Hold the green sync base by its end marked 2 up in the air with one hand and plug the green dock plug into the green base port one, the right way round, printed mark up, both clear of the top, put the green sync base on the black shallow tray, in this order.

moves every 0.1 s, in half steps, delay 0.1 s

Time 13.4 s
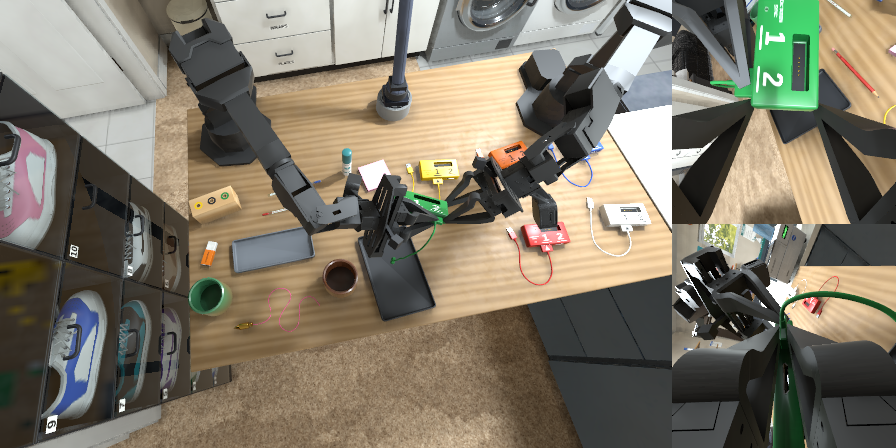C568 R539629303594530514480585450005 L546633305428564475520554582054

hold
hold
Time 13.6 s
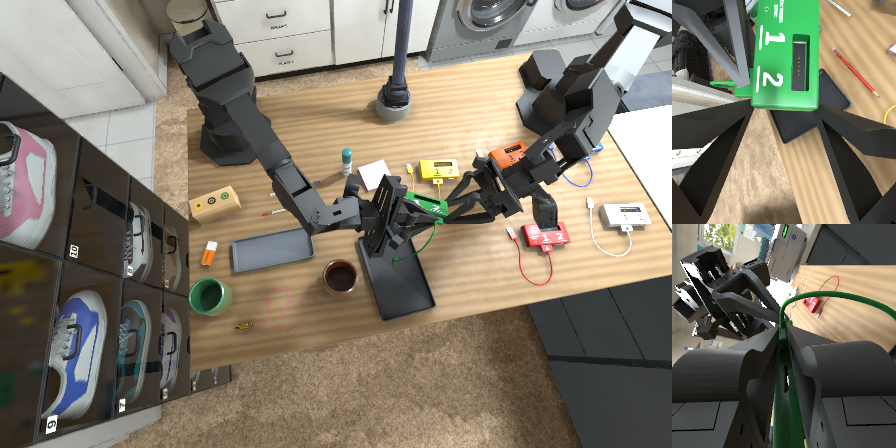C568 R539629303594530514480585450005 L546633305428564475520554582054

hold
hold
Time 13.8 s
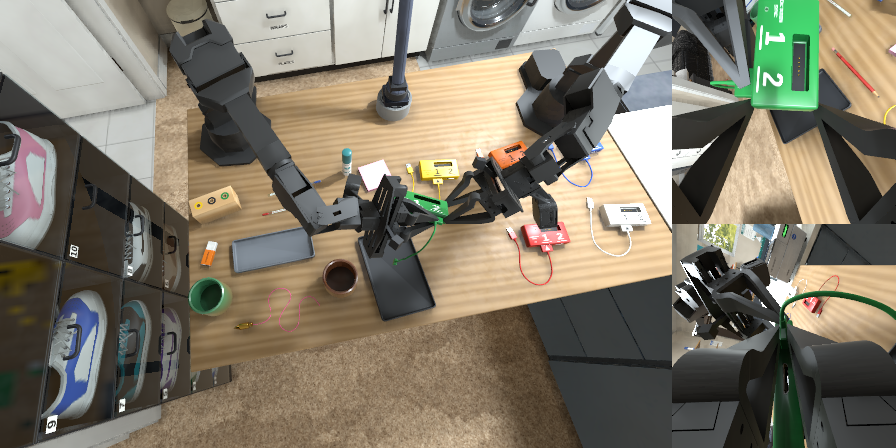C568 R539629303594530514480585450005 L546633305428564475520554582054

hold
hold
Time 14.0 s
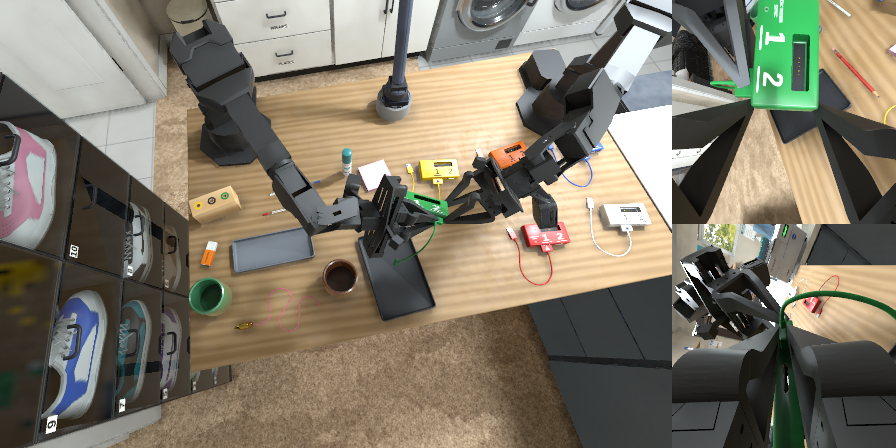C568 R539629303594530514480585450005 L546633305428564475520554582054

hold
hold
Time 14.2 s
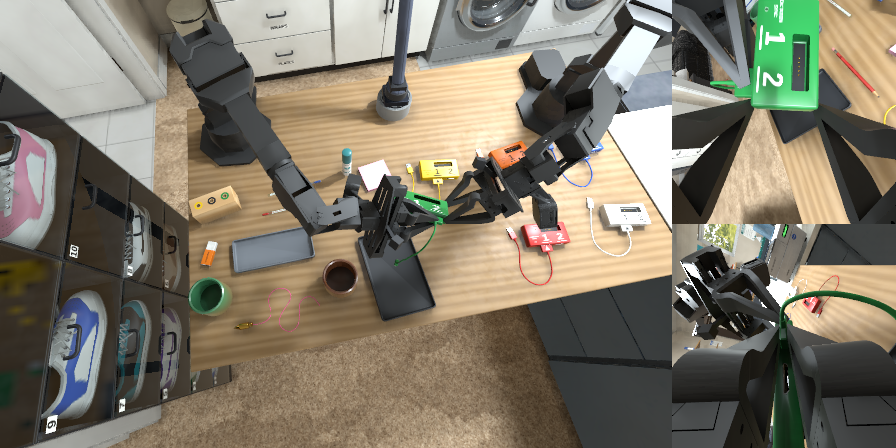C568 R539629303594530514480585450005 L546633305428564475520554582054

R508468506496500496500 L490470506494502505500
R502464496495502494500 L488472511496504504500
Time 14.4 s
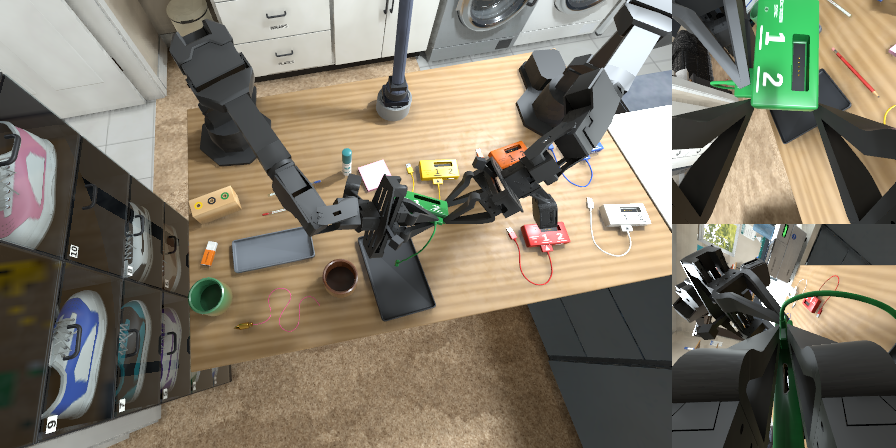C568 R539629303594530514480585450005 L546633305428564475520554582054

R493454483496504493500 L483476517
R482446468495508491500 L480480526497506503500
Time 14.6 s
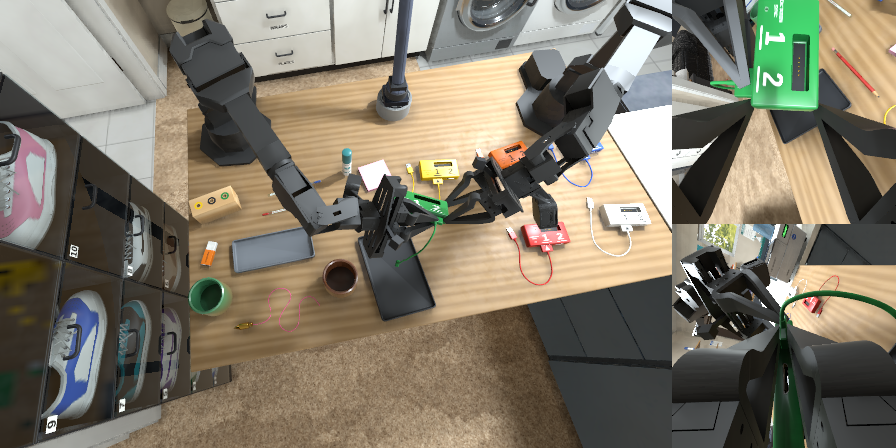C568 R539629303594530514480585450005 L546633305428564475520554582054

R473436454494512490500 L477484534499508501500
R464430441492516488500 L476490542500512500500
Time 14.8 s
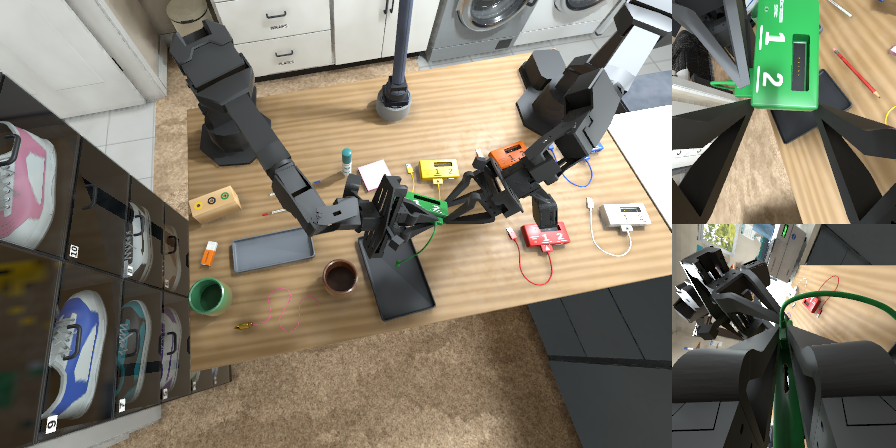C568 R539629303594530514480585451005 L546633305427564475519554582054

R459428435491518487500 L473492548
R456426429 L473496551500514497500
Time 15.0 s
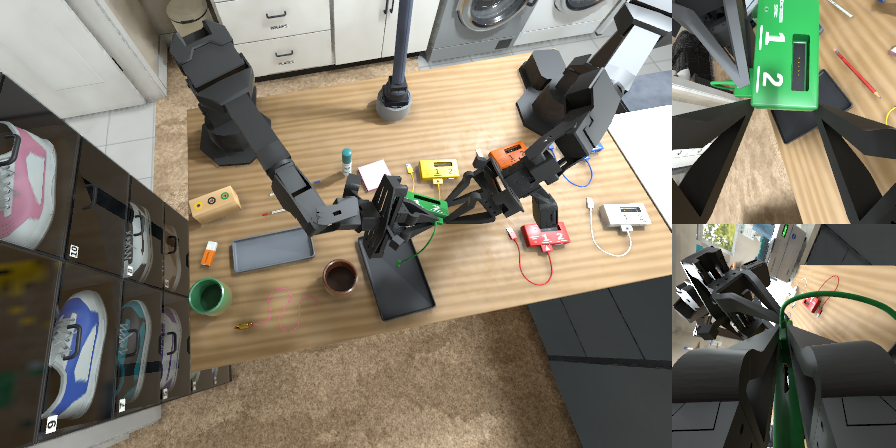C568 R539628303594530514480585450005 L546632305427564474519554582054

R460432431492516488500 L475494547499512499500
R466438434494512490500 L479488540500510500500
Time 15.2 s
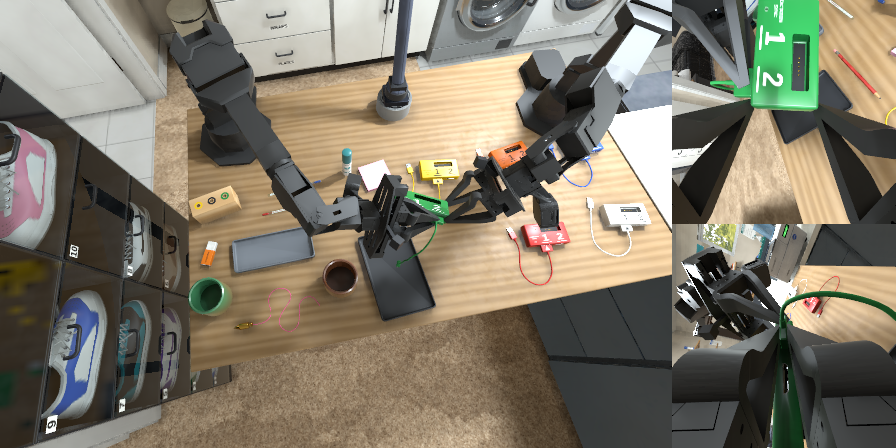C568 R539627302594530514481584450005 L546632305427563474519555581054

R471446437496508493500 L483484529499508501500
R474450443496506493500 L488478519497506503500
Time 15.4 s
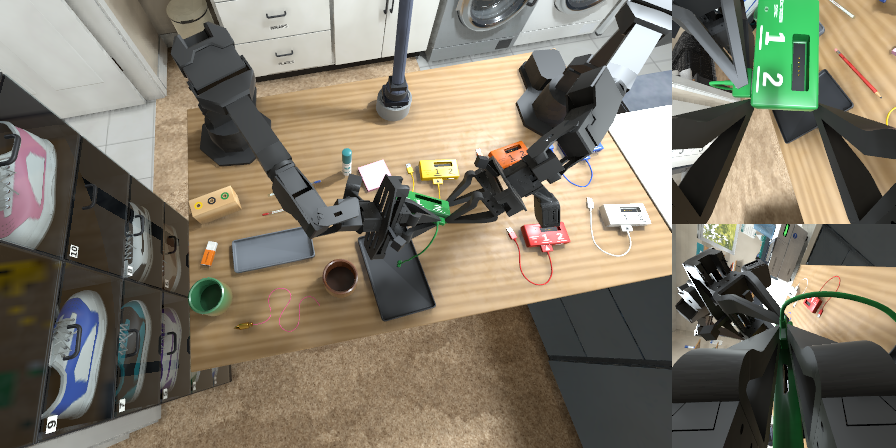C568 R540627301594530516481585450005 L546632305427563474518555581054

R476454452 L489472512498504504500
R490472485 L497464497495498507500
